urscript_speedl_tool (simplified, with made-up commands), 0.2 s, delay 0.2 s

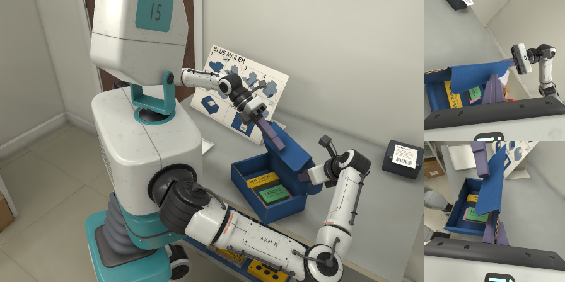R 299 825 881, -28 74 61, 90 -2 43, 2. L 223 745 939, 61 55 -57, 12 -77 -63, 0. Base. Camera 951, 0 61 79, 100 -1 0

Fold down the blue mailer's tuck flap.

right: speedl(in_tool([0.001, 0.002, 0.001, -0.02, 0.00, 0.01]), a=5)
right: rq_move(206)
left: speedl(in_tool([0.068, -0.091, -0.238, 0.05, -0.33, 0.71]), a=5)
left: rq_move(255)
set_base([0.000, 0.000, 0.00])
